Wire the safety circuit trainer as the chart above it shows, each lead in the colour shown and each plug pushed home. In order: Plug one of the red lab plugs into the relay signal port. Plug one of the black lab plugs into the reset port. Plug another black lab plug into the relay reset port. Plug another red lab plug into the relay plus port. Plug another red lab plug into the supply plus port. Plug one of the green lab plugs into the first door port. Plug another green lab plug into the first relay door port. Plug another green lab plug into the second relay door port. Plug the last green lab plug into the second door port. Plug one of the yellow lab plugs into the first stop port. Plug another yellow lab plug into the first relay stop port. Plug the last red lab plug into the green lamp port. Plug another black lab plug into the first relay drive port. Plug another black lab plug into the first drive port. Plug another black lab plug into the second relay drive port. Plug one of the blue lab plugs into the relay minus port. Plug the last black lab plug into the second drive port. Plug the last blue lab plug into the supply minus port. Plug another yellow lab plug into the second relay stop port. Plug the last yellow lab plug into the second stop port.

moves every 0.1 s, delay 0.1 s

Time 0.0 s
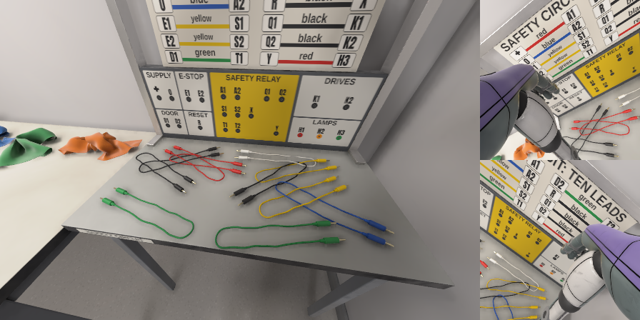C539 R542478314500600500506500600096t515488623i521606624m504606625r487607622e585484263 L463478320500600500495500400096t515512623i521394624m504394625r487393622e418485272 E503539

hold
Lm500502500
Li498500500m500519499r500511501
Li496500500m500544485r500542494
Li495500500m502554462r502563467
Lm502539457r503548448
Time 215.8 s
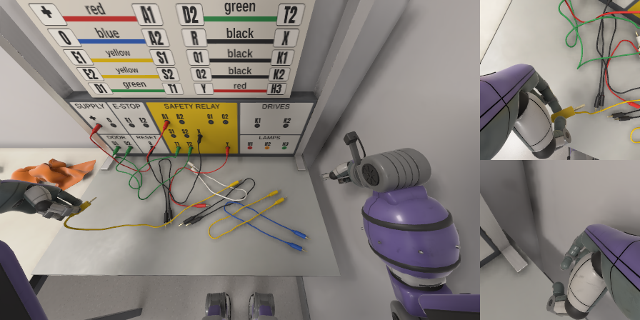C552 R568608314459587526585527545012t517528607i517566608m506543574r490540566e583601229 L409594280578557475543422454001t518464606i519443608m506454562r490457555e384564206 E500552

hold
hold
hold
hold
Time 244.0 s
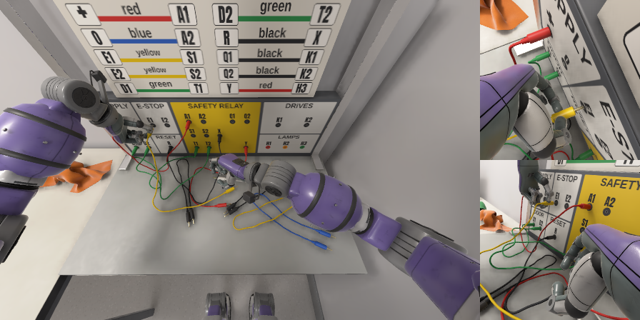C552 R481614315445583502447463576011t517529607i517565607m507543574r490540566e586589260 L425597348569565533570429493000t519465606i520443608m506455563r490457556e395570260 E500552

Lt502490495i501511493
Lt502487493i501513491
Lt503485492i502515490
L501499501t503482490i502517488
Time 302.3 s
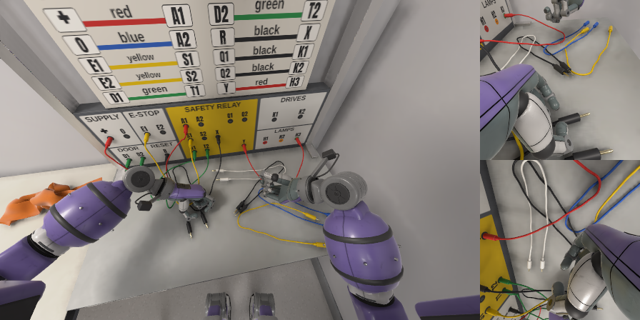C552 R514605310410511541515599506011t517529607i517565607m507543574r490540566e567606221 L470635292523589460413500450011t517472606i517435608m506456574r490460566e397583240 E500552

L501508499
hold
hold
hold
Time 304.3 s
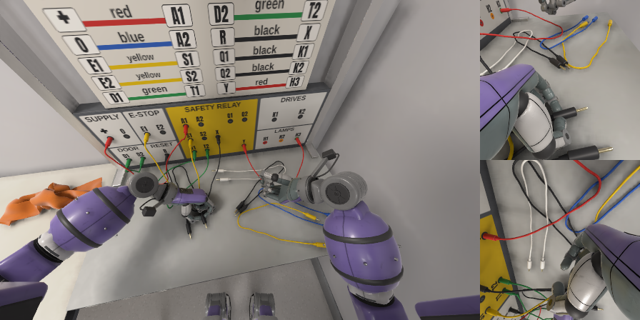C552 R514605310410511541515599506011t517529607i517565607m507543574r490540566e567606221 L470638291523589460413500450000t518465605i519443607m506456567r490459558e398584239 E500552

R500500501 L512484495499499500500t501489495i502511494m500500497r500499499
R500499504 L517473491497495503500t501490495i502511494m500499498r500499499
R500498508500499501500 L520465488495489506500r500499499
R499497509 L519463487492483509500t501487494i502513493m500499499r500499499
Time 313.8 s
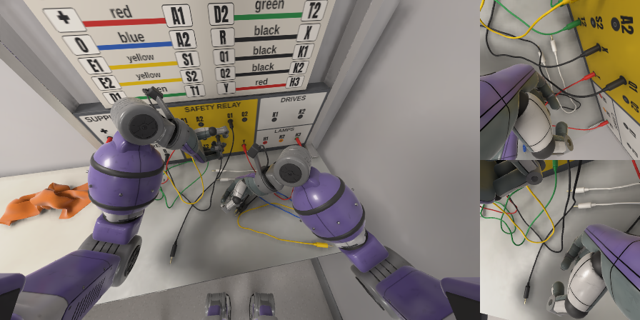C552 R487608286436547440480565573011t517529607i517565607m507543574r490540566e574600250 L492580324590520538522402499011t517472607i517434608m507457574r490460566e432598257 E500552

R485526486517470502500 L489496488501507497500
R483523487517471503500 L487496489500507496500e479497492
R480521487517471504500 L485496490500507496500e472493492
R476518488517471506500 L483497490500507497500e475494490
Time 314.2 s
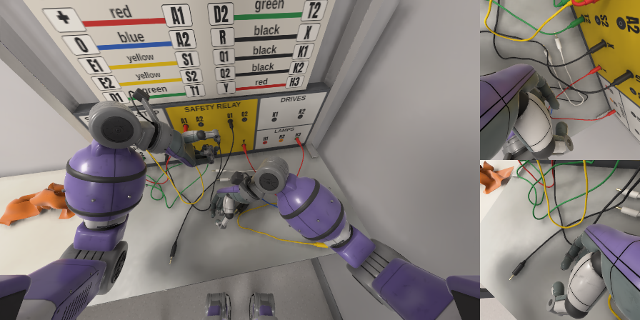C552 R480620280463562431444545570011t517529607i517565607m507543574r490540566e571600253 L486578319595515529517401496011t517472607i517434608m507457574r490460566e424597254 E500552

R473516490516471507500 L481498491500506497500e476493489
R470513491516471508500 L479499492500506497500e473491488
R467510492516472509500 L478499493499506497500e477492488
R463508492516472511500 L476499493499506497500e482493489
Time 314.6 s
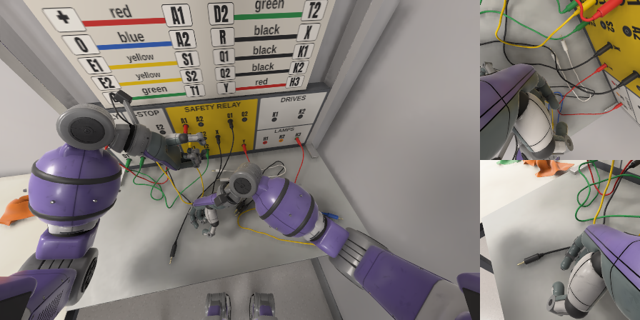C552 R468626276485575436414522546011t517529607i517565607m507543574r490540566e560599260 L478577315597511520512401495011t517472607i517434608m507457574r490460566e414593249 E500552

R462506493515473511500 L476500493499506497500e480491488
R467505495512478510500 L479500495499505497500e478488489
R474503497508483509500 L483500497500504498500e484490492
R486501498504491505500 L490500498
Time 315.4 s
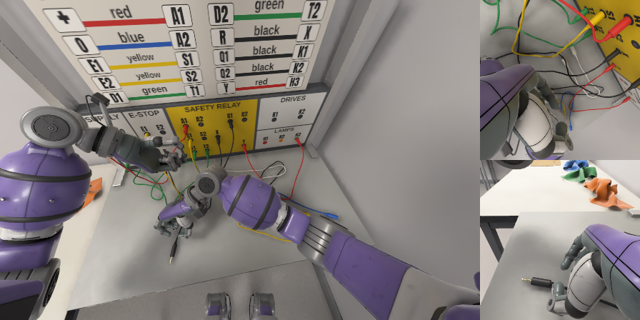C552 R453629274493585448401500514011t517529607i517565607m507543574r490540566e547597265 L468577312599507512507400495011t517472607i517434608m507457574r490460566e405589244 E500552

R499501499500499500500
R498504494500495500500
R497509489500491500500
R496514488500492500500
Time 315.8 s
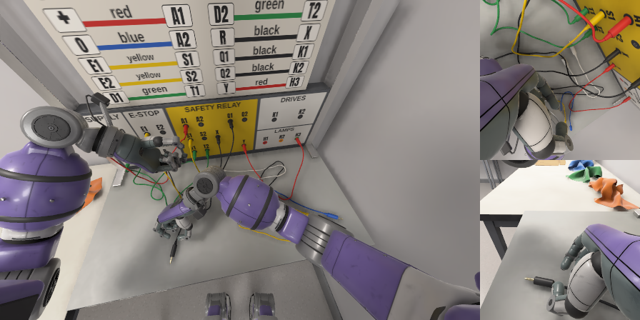C552 R453631272497585447400500507011t517529607i517565607m507543574r490540566e545597266 L468577312599507512507400495011t517472607i517434608m507457574r490460566e405589244 E500552

R495517488500494500500
R497518491
R499515495
R500509498
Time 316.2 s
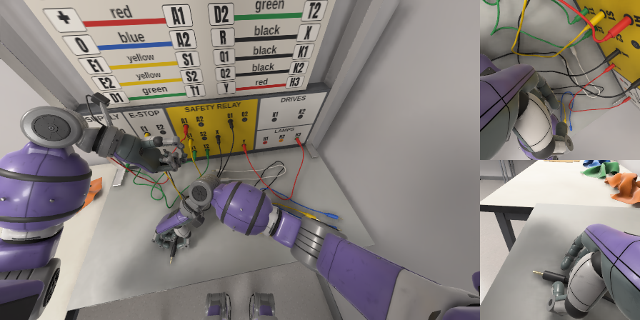C552 R452637268499585447400500501011t517529607i517565607m507543574r490540566e542597264 L468577312599507512507400495011t517472607i517434608m507457574r490460566e405589244 E500552

hold
hold
hold
Rt499504500i500496500
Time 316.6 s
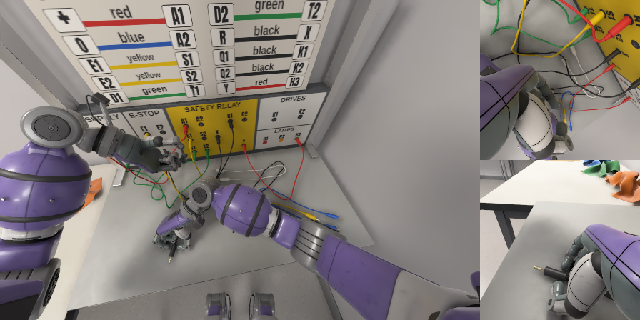C552 R451638268499585447400500501011t518529606i517565607m507543574r490540566e542598263 L468577312599507512508400495011t517472607i517434608m507457574r490460566e405589244 E500552

hold
Ri500496500
Rt499502500i500496500
Rt499502500i500496500
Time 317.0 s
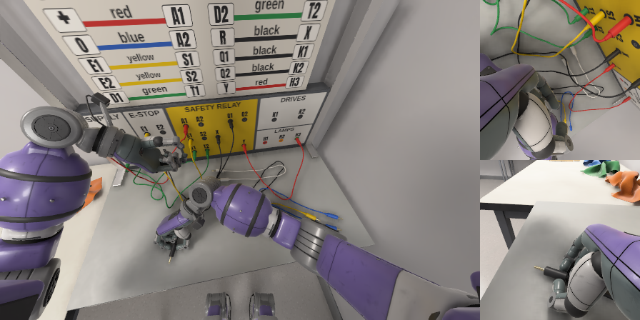C552 R451638268499585447400500501005t518532606i518561607m507543574r490540566e542598263 L468577312599507512507400495011t517472607i517434608m507457574r490460566e405589244 E500552

Rt499502500i500496500
Rt499503500i500498500
Rt500506497i501494497m500500499r500500499
Rt501514492i503487492m500500497r500500497
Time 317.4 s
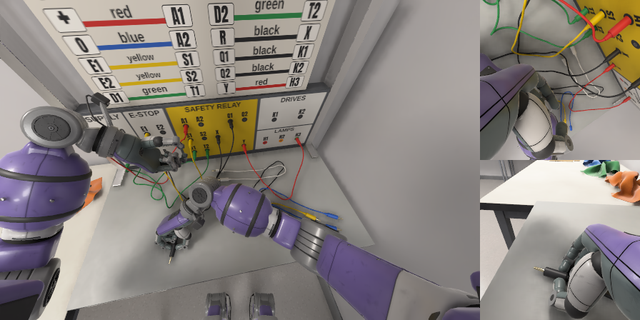C552 R451638268499585447400500501002t518534606i518558608m507543574r490540566e542598263 L468577312599507512507400495011t517472607i517434608m507457574r490460566e405589244 E500552

Rt502519488i504481488m500500497
Ri504482489m500500497r500500497
Rt502518490m500500497r500500497
Rm500500497
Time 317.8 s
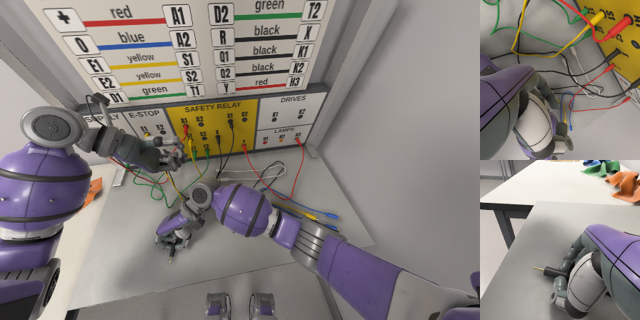C552 R451638268499585447400500501000t518536605i519557607m507543570r490540562e542598263 L468577312599507512507400495011t517472607i517434608m507457574r490460566e405589244 E500552

Rm500500497r500500497
hold
R503494501499502499500m500500497r500501497
R507482502499505498500
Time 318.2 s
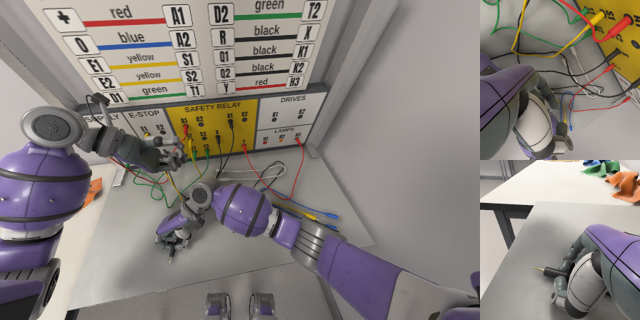C552 R452637268499585447400500502000t518536605i518557607m507543567r490541559e543598263 L468577312599507512507400495011t517472607i517434608m507457574r490460566e405589244 E500552

R512467503498507497500t502516490i503483489m500500497r500501498
R518456503497509496500t502513492i503486491m500501498r500501498
R523450503496511496500t502515491i503484490m500501498
R528446501494512496500t503517489i503483488m500501499r500501499
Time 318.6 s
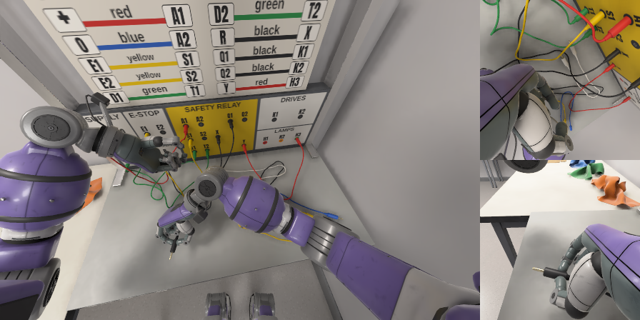C552 R459620269496583445401506516000t517536606i519557607m507544563r490542556e551597265 L468577312599507512507400495011t517472607i517434608m507457574r490460566e405589244 E500552

R531446501493512496500t503518489i504482488m500501499
R533447502493513496500r500501500
R535448504493514496500i504482488
R537450506493516495500
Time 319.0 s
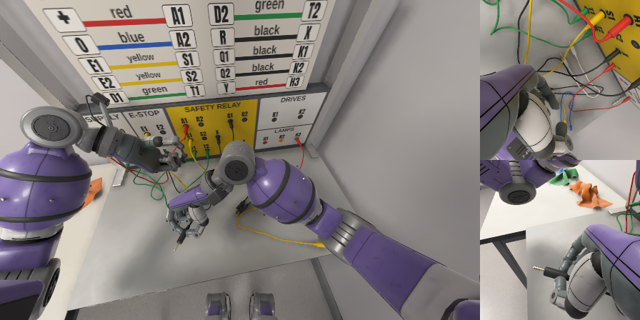C552 R471599270489579439406512532000t518536606i518557607m507545563r490543556e559595267 L468577312599507512507400495011t517472607i517434608m507457574r490460566e405589244 E500552

R538455510492519495500
R539459515492522494500
R537467519492524494500
R536473524493526493500
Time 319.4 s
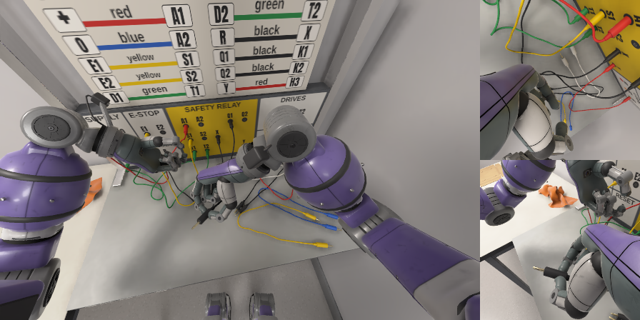C552 R487581275476574437421523557000t518536606i519557607m507545562r490543556e570590271 L468577312599507512507400495011t517472607i517434608m507457574r490460566e405589244 E500552

R533483528492527493500e533479505
R531489531492528493500e533479502
R530494532492529494500t502517490i503484489e527484498
R527499532492530494500t502512493i503487492m500500499r500500499e520490496
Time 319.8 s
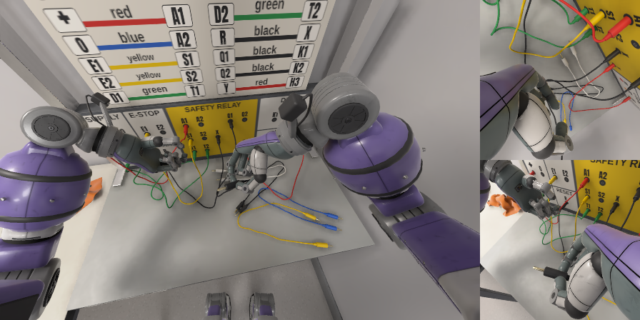C552 R500574287458570443453537580000t518536606i519557607m507545562r490543556e583582273 L468577312599507512507400495011t517472607i517434608m507457574r490460566e405589244 E500552

R525503532492530494500t501508496i501491495e517491495
R523505531492529495500i502491495e521485496 L500500500
R523507530492529496500e520486495
R523509530492530497500t501508496m500500501e513494495
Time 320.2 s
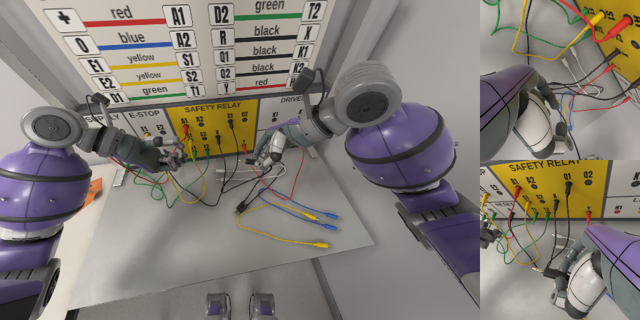C552 R511575303439567459499551586001t517535606i519557608m507545562r490543555e594575270 L468577312599507512507400495011t517472607i517434608m507457574r490460566e405589244 E500552

R522510529491530498500t502510494i502490494r500500501
R520511527491530499500t502512493i502488493
R520511526492530500500t502514492i501486492
R520512525492531501500t503516490i502485490
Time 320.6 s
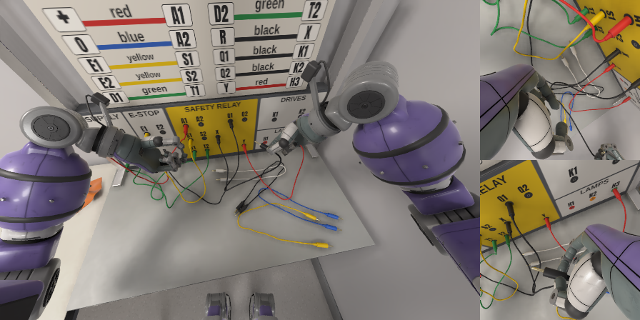C552 R520580316426564481536562570001t518535606i518557607m507545562r490543556e596575268 L468577312599507512507400495011t517472607i517434608m507457574r490460566e405589244 E500552

R520513524492531502500t503518489i504483489
R519514523492530503500t503519489i504483488
R518514524493531504500
R518515526494531505500
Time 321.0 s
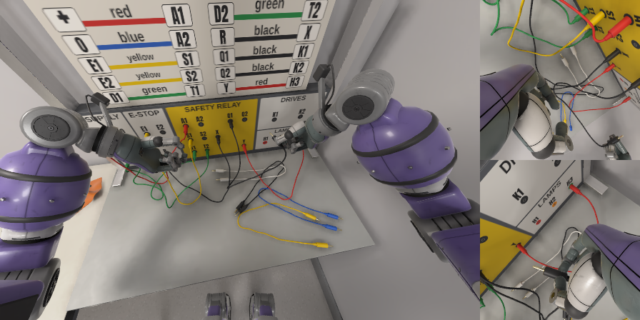C552 R527585326420560506556570544000t518536605i519557607m507545563r490543556e596577266 L468577312599507512508400495011t517472607i517434608m507457574r490460566e405589244 E500552

R516517530495529505500
R512519537495527505500
R505518541497520504500
R498514539
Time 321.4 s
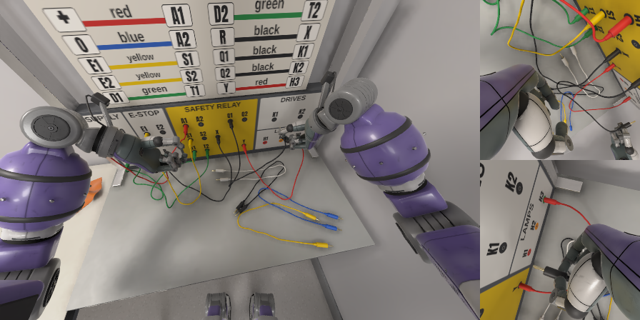C552 R533593343425555535562578511000t518536606i519557607m507545563r490543556e589581268 L468577312599507512508400495011t517472607i517434608m507457574r490460566e405589244 E500552

R495509528501501499500
R497504513
Rt502517490i504484489
Rt502515492i503485491
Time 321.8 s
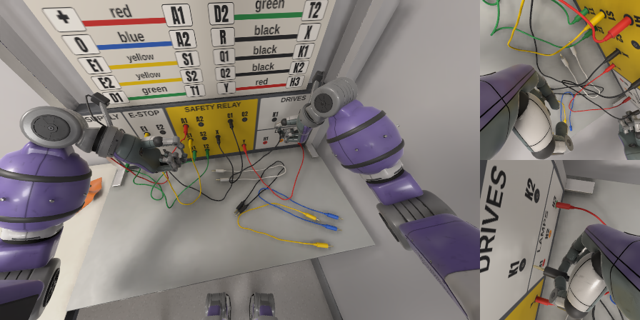C552 R532595351425556536563577511000t518536606i519557607m507545563r490543556e586580272 L468577312599507512508400495011t517472607i517434608m507457574r490460566e405589244 E500552

Rt501510495i502489494m500500499r500501499
Rt501508496i502492495
R500500501499498500500
R499500503497496500500r500499500
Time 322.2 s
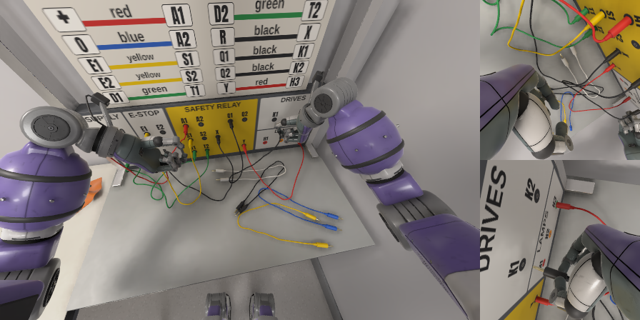C552 R532595351425556536563577511001t518535606i519557608m507545562r490544555e586581272 L468577312599507512507400495011t517472607i517434608m507457574r490460566e405589244 E500552

R499499504496495500500
R499499505497495499500
R500499505497495499500
R500499505496495499500
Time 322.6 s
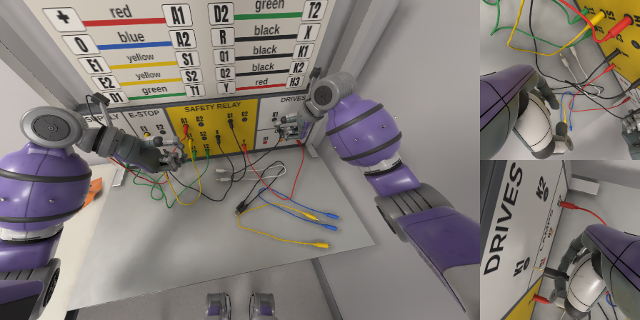C552 R531595353423558527563577512001t518535606i520557608m507545562r490543555e584578276 L468577312599507512507400495011t517472607i517434608m507457574r490460566e405589244 E500552

R500500505
R500500504
R500500504
R499500504
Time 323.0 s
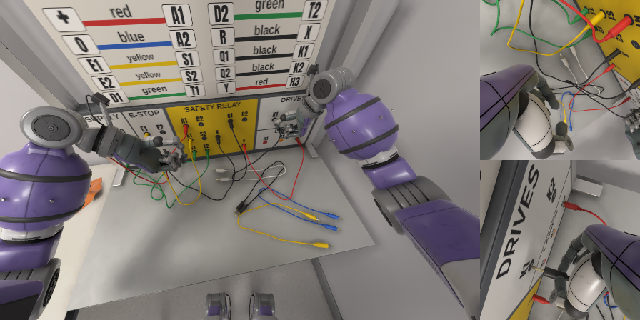C552 R532595354423559523563577512001t518535606i520557608m507545562r490543555e583576277 L468577312599507512507400495011t517472607i517434608m507457574r490460566e405589244 E500552

R499500504
R499500504m500500501r500500501
R500500500t502510495i501489494
Rt503513493i502487492
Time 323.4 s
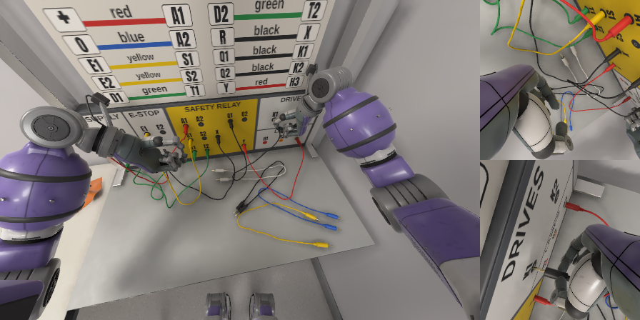C552 R531595355423559523563577512001t517535606i519557607m507545562r490543556e583576278 L468577312599507512507400495011t517472607i517434608m507457574r490460566e405589244 E500552

hold
Rt502514492i503486492
hold
hold
Rt502514493
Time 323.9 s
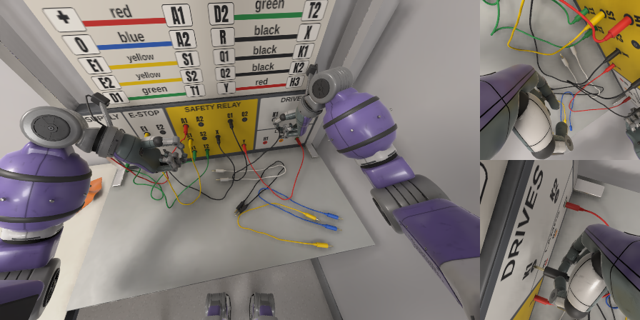C552 R531595355423559523563577512001t518535606i519557608m507545563r490543556e583576278 L468577312599507512507400495011t517472607i517434608m507457574r490460566e405589244 E500552

Rt501509496i502491496r500500499
hold
R501499501
R501498502501500500500i501491494
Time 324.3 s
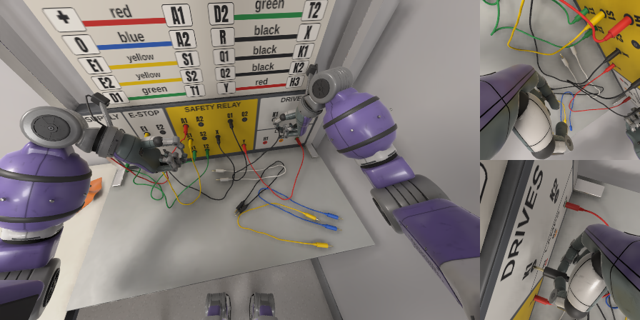C552 R531595355423559523563577512001t518535606i520557608m507545563r490543555e583576278 L468577312599507512507400495011t517472607i517434608m507457574r490460566e405589244 E500552

R500498503
R500499504501500500500t501510495i501490494r500500501
R499500505i502491495
R499500506
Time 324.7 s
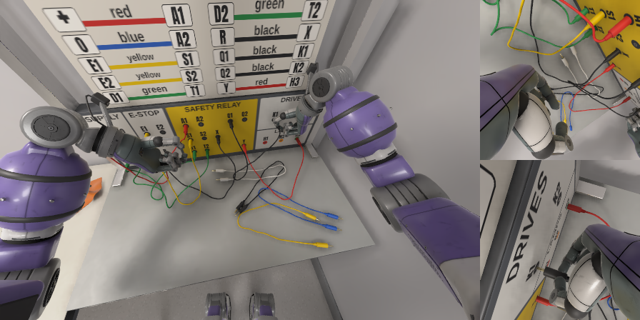C552 R531595356423559524563577513001t518535606i518557608m507545563r490543556e582576279 L468577312599507512507400495011t517472607i517434608m507457574r490460566e405589244 E500552

R499500506t502512494i502489493
R499499506t502514492i502486491
R498500506t503516491i504485490
R498500507t503518490i504483489
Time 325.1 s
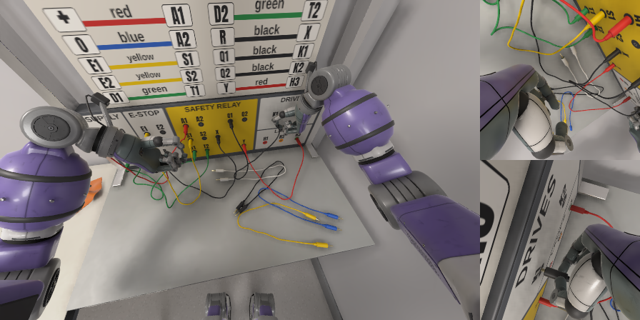C552 R531595358423559524563577512000t517536606i518557608m507545563r490543556e581575280 L468577312599507512508400495011t517472607i517434608m507457574r490460566e405589244 E500552

R498500509t503519488i504481487
R498499510t504519488
hold
hold
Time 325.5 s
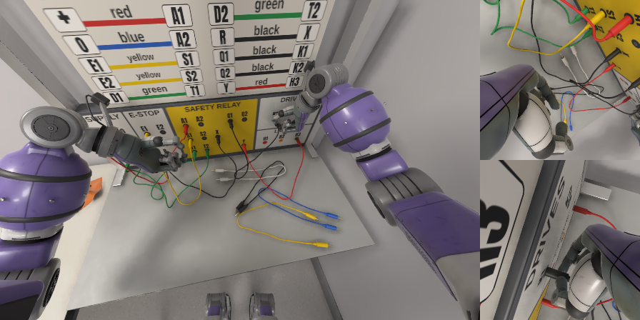C552 R531595360423559524563577512000t516536605i519557608m507545563r490543556e580575281 L468577312599507512508400495011t517472607i517434608m507457574r490460566e405589244 E500552

hold
R500499502t505517490i504482488
R501499497500500500500t502508496i502491495
R505496490499501500500t499500500i501500500
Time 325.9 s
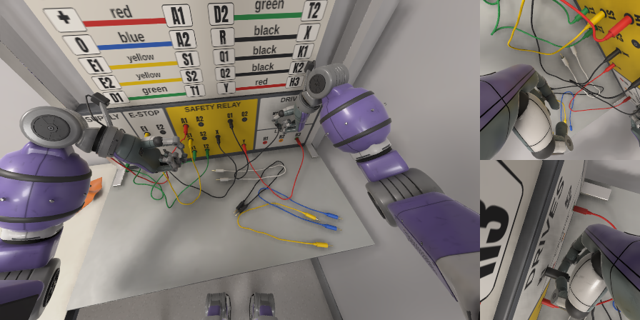C552 R531595359423559524563577512000t517536606i518557608m507545563r490543556e580575281 L468577312599507512507400495011t517472607i517434608m507457574r490460566e405589244 E500552

R509492481499502500500t499499500i500501500
R512489469500498500500t498498500i499501499
R511490462501491499500t500496500i499504499m500500501r500500501
R506495463503482497500t500491501i498509500m500499505r500498505
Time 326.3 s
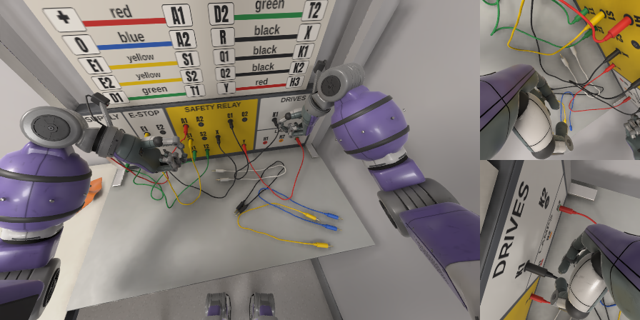C552 R535591350423559523563577513003t516534606i519559608m507545563r490543556e585576276 L468577312599507512507400495011t517472607i517434608m507457574r490460566e405589244 E500552

R500499467504475495500t500487501i498513500m500498507r500499505
R497501472505471495500t499485502i498516499m500498508r500499505
R495502474506470495500t498485509i498517508m500500506r500499505
R494504477506471496500t499485514i499517516
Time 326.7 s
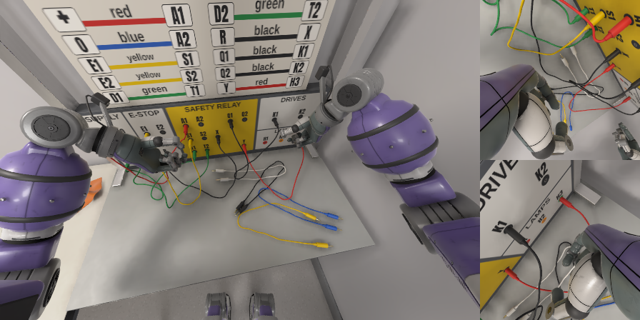C552 R534591334424565496556569545030t515516610i516579610m507543572r490541563e595576268 L468577312599507512507400495011t517472607i517434608m507457574r490460566e405589244 E500552

R492505478506471497500t502485514i500512515m499501502r500499503
R491505479507470498500t503492508i500505507
R491505479508471499500t501496503i500501502m500500501
R491506480508471499500t499499501
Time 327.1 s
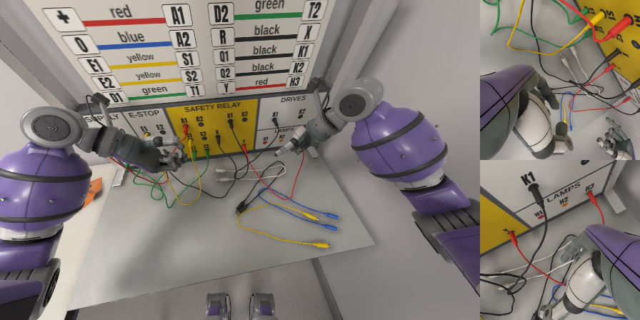C552 R531593323434569471533561572050t517503624i515591625m506544574r490540566e598576265 L468577312599507512507400495011t517472607i517434608m507457574r490460566e405589244 E500552

R490507480508471499500
R489507480509471500500t499500500
R489507480509472501500t499500500
R488509479510472502500
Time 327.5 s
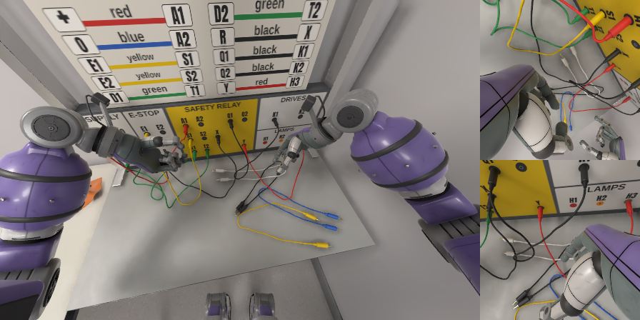C552 R527597314450574456498550586050t515502624i515591625m506544574r490540566e599577262 L468577312599507512507400495011t517472607i517434608m507457574r490460566e405589244 E500552

R486510478510472502500
R485511476511472502500
R483513476513473503500
R482517475514475503500
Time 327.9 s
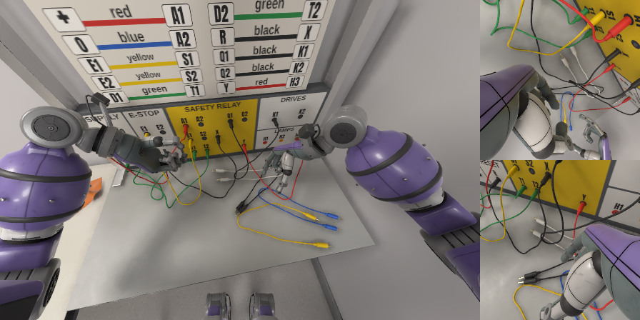C552 R522601305465580451465537586051t515502624i515591625m506544574r490540566e600578260 L468577312599507512507400495011t517472607i517434608m507457574r490460566e405589244 E500552

R481521475514477503500
R481529478513479504500
R482538481511480503500
R487539490506485502500
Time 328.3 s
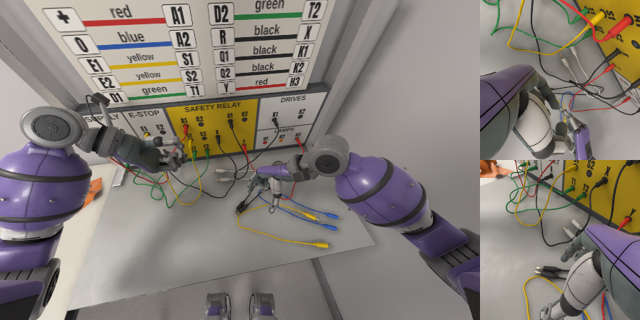C552 R514615295478589459433517573051t515502624i515591625m506544574r490540566e598584252 L468577312599507512507400495011t517472607i517434608m507457574r490460566e405589244 E500552

R492534497501490501500
R497521501499495500500
hold
hold
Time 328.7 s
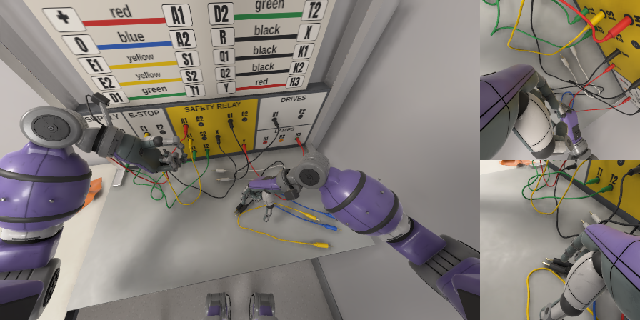C552 R512624294481589458426516566051t515502624i515591625m506544574r490540566e596587251 L468577312599507512508400495011t517472607i517434608m507457574r490460566e405589244 E500552

hold
hold
R500505500
R500510500
R500512500
